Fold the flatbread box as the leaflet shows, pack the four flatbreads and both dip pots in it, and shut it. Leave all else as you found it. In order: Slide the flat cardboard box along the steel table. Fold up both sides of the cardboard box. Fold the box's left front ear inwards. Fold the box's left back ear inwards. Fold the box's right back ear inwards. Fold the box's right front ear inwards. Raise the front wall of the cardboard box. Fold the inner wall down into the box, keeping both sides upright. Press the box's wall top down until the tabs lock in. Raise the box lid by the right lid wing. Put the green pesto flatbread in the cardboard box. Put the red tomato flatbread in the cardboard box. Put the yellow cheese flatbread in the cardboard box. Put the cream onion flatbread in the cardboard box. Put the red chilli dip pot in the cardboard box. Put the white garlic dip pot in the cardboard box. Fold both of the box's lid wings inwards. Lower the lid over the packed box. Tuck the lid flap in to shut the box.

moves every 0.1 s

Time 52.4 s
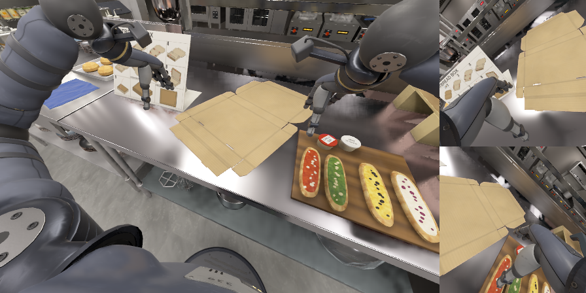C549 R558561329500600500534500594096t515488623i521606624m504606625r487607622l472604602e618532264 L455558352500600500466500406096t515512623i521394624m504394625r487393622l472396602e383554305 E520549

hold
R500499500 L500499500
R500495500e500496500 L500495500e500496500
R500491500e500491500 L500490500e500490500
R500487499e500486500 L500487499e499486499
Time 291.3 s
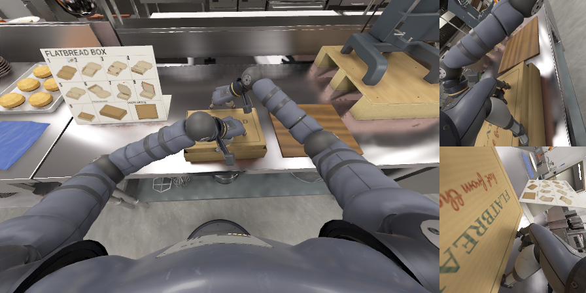C557 R501623382499593537400500496063t515492622i515597626m506544574r490540566l479539560e575593309 L511615330497598520417508445077t514518619i516395624m506456574r490460566l478460559e419600294 E496557

R500503497 L500505500499500511500t497497500
L501504500499500511500
R500502498 L501503499499500510500t501498502i500503501
Ri502499500 L500502500499499508500t503497503i499501500
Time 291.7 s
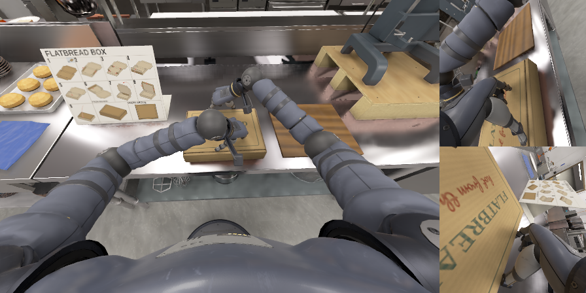C557 R501623381499593537400500496063t516492622i516597626m506544574r490540566l479539560e575593309 L511617329482597519416496446072t511515620i516399625m506456574r490460566l478460559e424597298 E496557

R500501499 L500502500t504498503i499500500
R500499500 L500501500499500502500i500499499
R500494502i501499501 L499499500i500497499
R499485505 L499493500i500496499
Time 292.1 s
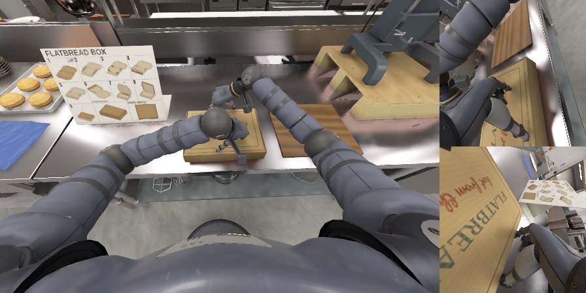C557 R501622382499593537400501496063t518492623i517596626m506544574r490540566l479539560e575592309 L511617329478596518417492445069t515512623i515400626m506456574r490460566l478460559e426596300 E496557

R501478505t499498501i499503500 L498486499i500495498
R507477500500501501500t497496501i498508498 L495482499
R516477495499502501500i498508497 L488481500501502499500i500497499
R528476490498502501500i499506498 L475482501501505497500
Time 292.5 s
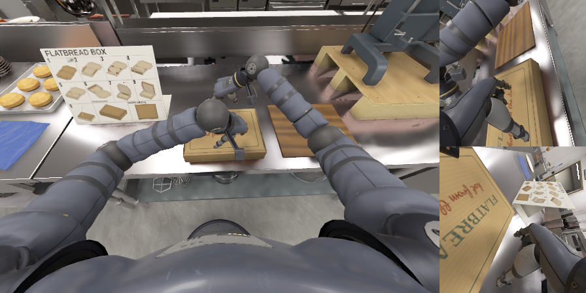C557 R504612382499593536400500497070t516488623i515603625m506544574r490540566l479539560e577588311 L508610329479596519416492446072t515513623i515395624m506456574r490460566l478460559e425593301 E496557

R537475487497503502500 L464483501501507496500e458491490
R541477484496504503500 L458483500501509496500e452491485
R543479483496504503500 L455483500502510496500
R545480483497504502500 L455485500502510495500
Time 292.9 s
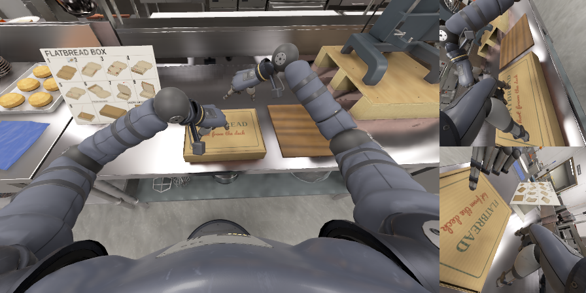C557 R522602375497595532400496503071t516488623i515606624m506544574r490540566l479539560e592587305 L491602330488596524409499458072t515513623i515394624m506456574r490460566l478460559e404590294 E496557

R545480483497504502500e535491482 L455485499501510495500
R544481483496504502500e533490481 L455485497501510496500
R541483484496503502500e528492481 L458486497501509496500
R532488488497502502500e521493485 L467489497501507496500
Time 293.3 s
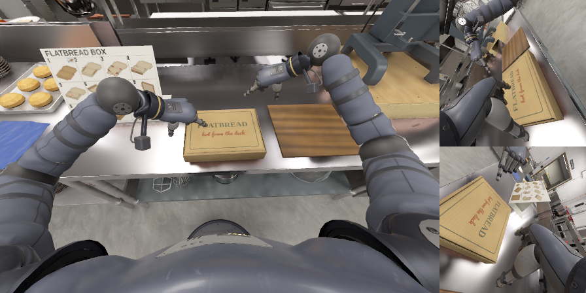C557 R541593368495596528401493509072t516488623i515606624m506544574r490540566l479539560e606583297 L472596329499596527404507472072t515513623i515394624m506456574r490460566l478460559e385585280 E496557

R522492493498502501500 L478493498501505498500
R510497497 L490497500500502499500
hold
hold
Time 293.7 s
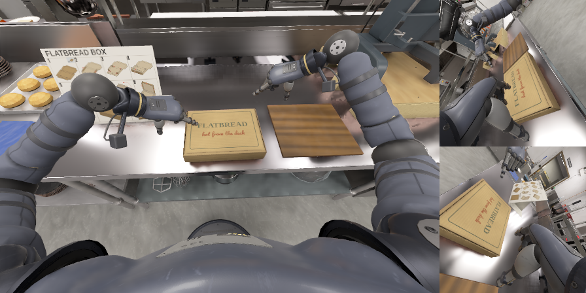C557 R547591366495596527401492510072t516488623i515606624m506544574r490540566l479539560e610582294 L466594329502596527403509476072t515513623i515394624m506456574r490460566l478460559e380583275 E496557

R500500500 L500500500
hold
hold
R500499499
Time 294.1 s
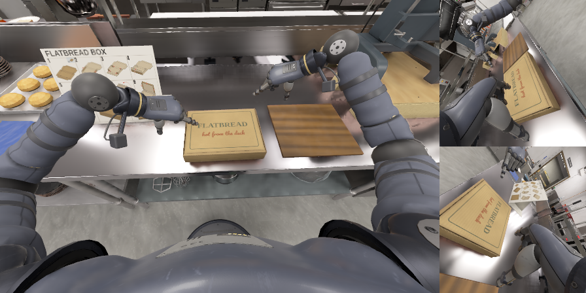C557 R547591366495596527401492510072t516488623i515606624m506544574r490540566l479539560e610582294 L466594329502596527403509476072t515513623i515394624m506456574r490460566l478460559e380583275 E496557

hold
hold
hold
hold
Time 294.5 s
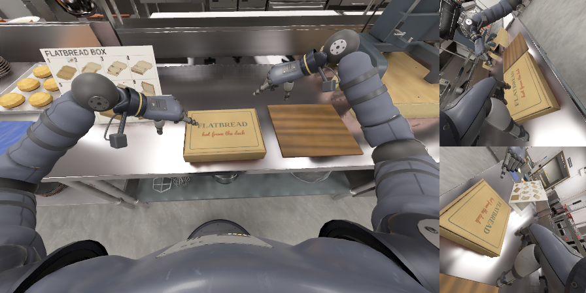C557 R547591365495596527401492510072t516488623i515606624m506544574r490540566l479539560e610582294 L466594329502596527403509476072t515513623i515394624m506456574r490460566l478460559e380583275 E496557

hold
hold
hold
hold
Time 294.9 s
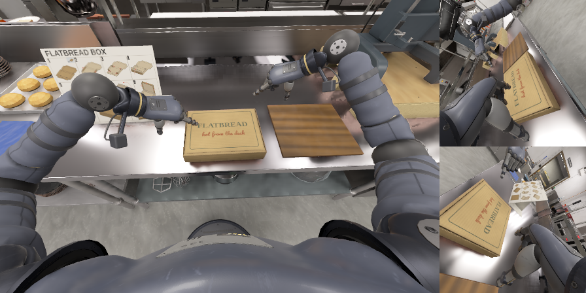C557 R547591365495596527401492510072t516488623i515606624m506544574r490540566l479539560e610582294 L466594329502596527403509476072t515513623i515394624m506456574r490460566l478460559e380583275 E496557

done
